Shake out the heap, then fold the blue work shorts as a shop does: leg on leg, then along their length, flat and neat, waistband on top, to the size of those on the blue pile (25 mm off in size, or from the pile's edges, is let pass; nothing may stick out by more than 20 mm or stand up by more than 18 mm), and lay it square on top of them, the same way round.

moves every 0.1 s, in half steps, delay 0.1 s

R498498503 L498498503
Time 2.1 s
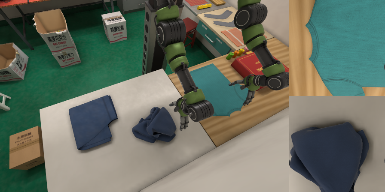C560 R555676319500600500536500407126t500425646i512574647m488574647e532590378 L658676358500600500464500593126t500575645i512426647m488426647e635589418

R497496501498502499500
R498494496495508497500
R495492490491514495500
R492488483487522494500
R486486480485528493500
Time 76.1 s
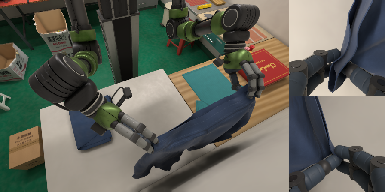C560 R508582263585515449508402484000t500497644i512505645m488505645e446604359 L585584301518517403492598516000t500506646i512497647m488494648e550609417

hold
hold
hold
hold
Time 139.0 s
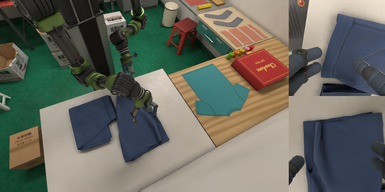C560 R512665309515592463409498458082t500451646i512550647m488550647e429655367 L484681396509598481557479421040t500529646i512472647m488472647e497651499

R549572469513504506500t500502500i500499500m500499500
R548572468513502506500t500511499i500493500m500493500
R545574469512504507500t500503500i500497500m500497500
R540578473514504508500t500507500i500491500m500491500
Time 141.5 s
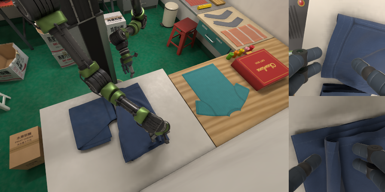C560 R532707296498599484407492465041t500471646i512529647m488529647e449643351 L484681396509598481557479421040t500529646i512472647m488472647e498651499

R499518502
hold
R499504502
hold
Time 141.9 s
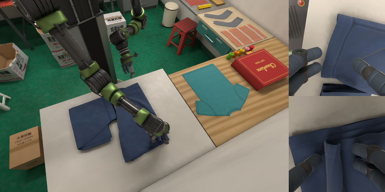C560 R533710296498599484407492465040t500471646i512528647m488529647e449643351 L484681396509598481557479421040t500529646i512472647m488472647e498651499

R499500502t500505500i500496500m500496500
Ri500495500m500495500
Rt500506500i500495500m500495500
Rt500506500i500495500m500495500
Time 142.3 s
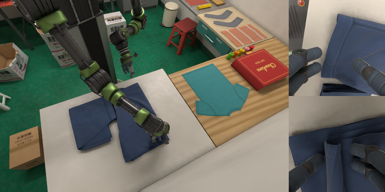C560 R533710296498599484407493465032t500476646i512524647m488525647e449643351 L484681396509598481557479421040t500529646i512472647m488472647e498651499

Rt500506500i500495500m500495500
Rt500506500i500495500m500495500
Rt500506500i500495500m500495500
Rt500506500i500495500m500495500
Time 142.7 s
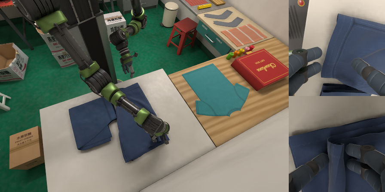C560 R533710296498599484407493465019t500483646i512519647m488519647e449643351 L484681396509598481557479421040t500529646i512472647m488472647e498651499

Rt500506500i500495500m500495500
Rt500506500i500495500m500495500
Rt500506500i500495500m500495500
Rt500506500i500495500m500495500
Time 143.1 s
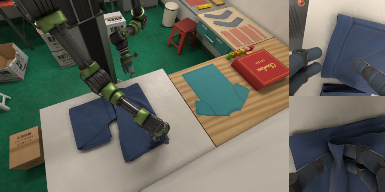C560 R533710296498599484407493465007t500490646i512513647m488514647e449643351 L484681396509598481557479421040t500529646i512472647m488472647e498651499

Rt500506500i500495500m500495500
Rt500506500i500495500m500495500
Rt500506500i500495500m500495500
Ri500494499m500494499
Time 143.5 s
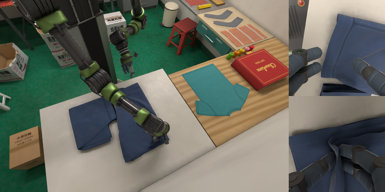C560 R533710296498599484407493465000t500494647i512510648m488511648e449643351 L484681396509598481557479421040t500529646i512472647m488472647e498651499

Rt500502499i500493499m500492499
Rt500502498i500492499
Rt500510496i500493497m500493497
Rt500523488i500485492m500485492
Rt500533480i500478487m500477487
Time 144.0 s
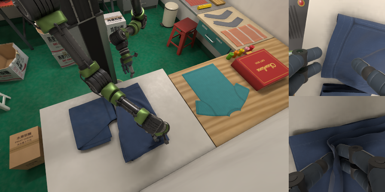C560 R533710296498599484407493465000t500493647i512507648m488509648e449643351 L484681396509598481557479421040t500529646i512472647m488472647e498651499

Rt500535476i500474485m500473485
Ri500475486
Rt500532478
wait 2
R502498501495500504500
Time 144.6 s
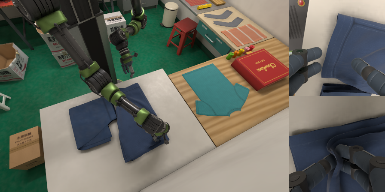C560 R533710296498599484407492465000t500496646i512507647m488507647e449643351 L484681396509598481557479421040t500529646i512472647m488472647e498651499

R504496500490498508500
R507494500483498513500
R509494501478498517500
R513492501472496523500
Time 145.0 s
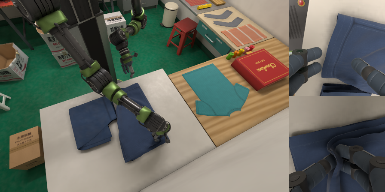C560 R533710296492597476408484465000t500496646i512507647m488507647e451642352 L484681396509598481557479421040t500529646i512472647m488472647e498651499

R515492502470496526500
R517494503468494530500
R515498502468494530500
R515500502470494531500
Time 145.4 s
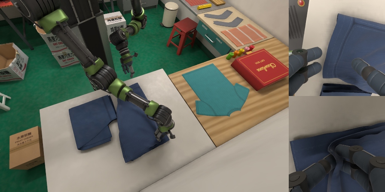C560 R536709296478589459413463467000t500496646i512506647m488507647e458638354 L484681396509598481557479421040t500529646i512472647m488472647e498651499

R515502502471494532500
R514502504474494531500
R514502504476494528500
R511502502479496523500
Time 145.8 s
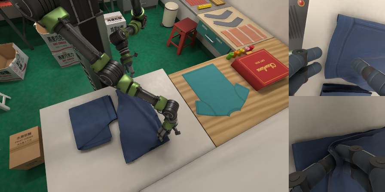C560 R538709296465576445422443472000t500496646i512506646m488507647e469629355 L484681396509598481557479421040t500529646i512472647m488472647e498651499

R508500502485496517500
hold
R498496503497498505500
R495498501
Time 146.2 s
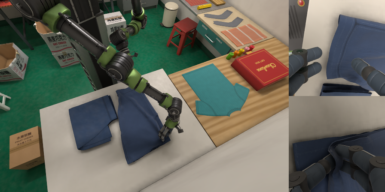C560 R540709296460569440428436475000t500496646i512506646m488507647e479617354 L484681396509598481557479421040t500529646i512472647m488472647e498651499

hold
hold
hold
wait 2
Rt500531478i500477487m500476486
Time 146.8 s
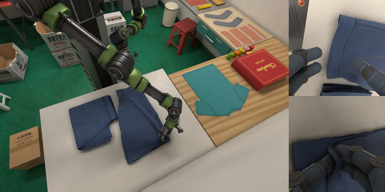C560 R539709296460569440428436474000t500496646i512506646m488507647e480616354 L484681396509598481557479421040t500529646i512472647m488472647e498651499

Rt500522485i500484491m500483490
Rt500503495i500498497m500497497
Rt500488499i500509500m500508500
Rt500486500i500511501m500510500
Rt500486501i500511502m500510501
Rt500494501i500505501m500505501
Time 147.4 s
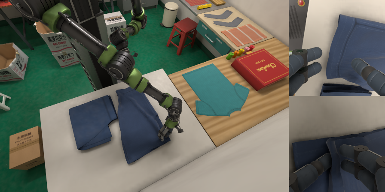C560 R539709296460569440428436474014t500484645i512515646m488515646e480616354 L484681396509598481557479421040t500529646i512472647m488472647e498651499

Ri500501500m500501500
Rt500501500
R501498503499500497500t500501500m500499500
R503496507501498494500
R506494509502498489500
R507494511504498486500
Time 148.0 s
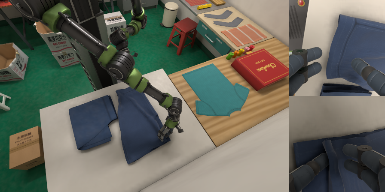C560 R540709296462570440427437474017t500482645i512517646m488516647e476622355 L484681396509598481557479421040t500529646i512472647m488472647e498651499

R511492513503498483500
R514492516503496480500
R516488517504496479500
R515482518504496479500
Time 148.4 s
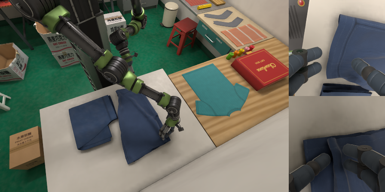C560 R543709299470574441421445472017t500483645i512517646m488516647e469631358 L484681396509598481557479421040t500529646i512472647m488472647e498651499

R512466519506498478500
R506454520506498478500t500498500i500501500m500502500
R496442521505498480500
R485436521505496480500t500496500i500504500m500504500
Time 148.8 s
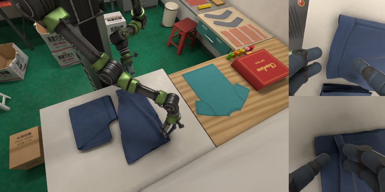C560 R545703302480580443416457469018t500482645i512517646m488517647e461638361 L484681396509598481557479421040t500529646i512472647m488472647e498651499

R468428522504494482500t500495500i500505500m500505500
R453422523503494480500t500496500
R446418523503494480500t500493500i500508500m500508500
R442418523501494482500t500497500i500504500m500504500
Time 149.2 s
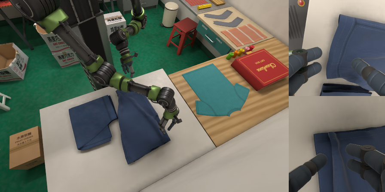C560 R540691306492583444412467465027t500477645i512521646m488521647e449647365 L484681396509598481557479421040t500529646i512472647m488472647e498651499

R442418523501494482500t500491500i500509500m500509500
R440418522501492482500t500497500i500504500m500504500
R442418523503492483500t500490500i500510500m500510500
R442420523503492483500t500497500i500503500m500503500
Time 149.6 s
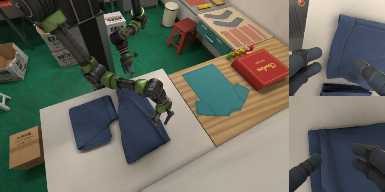C560 R531678309503584446411478461042t500470646i512529647m488529647e438653368 L484681396509598481557479421040t500529646i512472647m488472647e497651499

R441422525502494485500t500489500i500510500m500510500
R438424525502496485500t500497500i500503500m500503500
R437426530500498488500t500489500i500511500m500511500
R436430531500498488500t500497500i500504500m500504500
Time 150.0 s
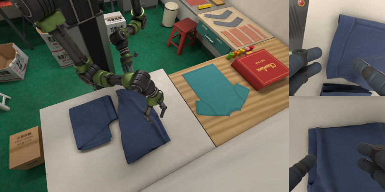C560 R521665313513584447411487457057t500462646i512536647m488536647e430656371 L484681396509598481557479421040t500529646i512472647m488472647e497651499

R436432531499498490500t500490500i500511500m500511500
R434432532499498490500t500497500i500504500m500504500
R434432532498498492500t500489500i500511500m500511500
R435432533498498492500t500496500i500504500m500504500
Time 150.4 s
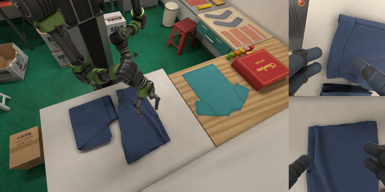C560 R511653319519583447411492456073t500454646i512545647m488545647e423657374 L484681396509598481557479421040t500529646i512472647m488472647e497651499

R439436531500498493500t500489500i500511500m500511500
R446442528500498493500t500496500i500504500m500504500
R454452521500500493500t500492500i500508500m500508500
R465464519m500505499
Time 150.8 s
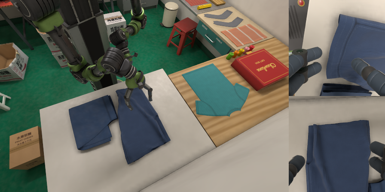C560 R501643323524581447411496454091t500445646i512553647m488553647e420658376 L484681396509598481557479421040t500529646i512472647m488472647e497651499

R478478513
hold
R496496502500500500500
hold
